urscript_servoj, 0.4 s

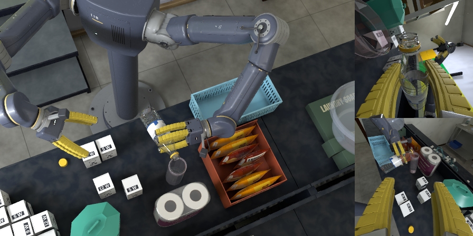R joints 106 6 -67 60 -79 90 -65, 608 177 318, -16 80 -57, 98 20 0, 87. L joints -3 131 -24 120 47 61 -77, 502 369 205, 60 -80 -5, -11 -15 98, 54. Camera 908 470 1500, -37 -5 -93, -35 93 9
servoj([1.8562, 0.0971, -1.1682, 1.0481, -1.3780, 1.5752, -1.1265]) # right
rq_move(53) # right
servoj([-0.0493, 2.2795, -0.4247, 2.1010, 0.8116, 1.0662, -1.3425]) # left
rq_move(131) # left

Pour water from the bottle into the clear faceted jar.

rq_move(54) # right
servoj([-0.0401, 2.2799, -0.4241, 2.1084, 0.8111, 1.0432, -1.3695]) # left
rq_move(149) # left
